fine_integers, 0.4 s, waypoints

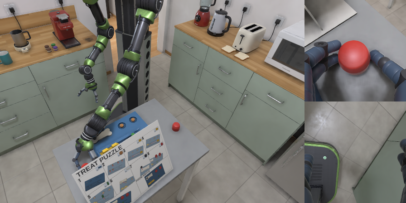R 278 -205 720, 32 -22 -92, 21 -93 29, 126, tips 0 -75 146, 12 74 147, -12 74 147. L 806 231 878, 65 41 -64, 42 -89 -15, 43, tips 0 31 146, 12 -29 147, -12 -31 147. Base. Camera 1088 693 1826, -65 -27 -71, -43 90 4
27792,-20496,72041,28232,3747,4281,12610,0,-7489,14557,1152,7367,14673,-1151,7366,14673,80573,23084,87770,-25457,-4713,-11214,4347,0,3060,14576,1152,-2925,14668,-1152,-3071,14663,0,0,0

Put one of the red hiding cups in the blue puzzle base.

27800,-20495,72038,28234,3747,4279,12610,0,-7483,14560,1151,7360,14675,-1152,7360,14675,80449,23045,89004,-25438,-4695,-11234,2488,0,1739,14166,1152,-2012,14467,-1152,-2052,14471,3,-4,-1
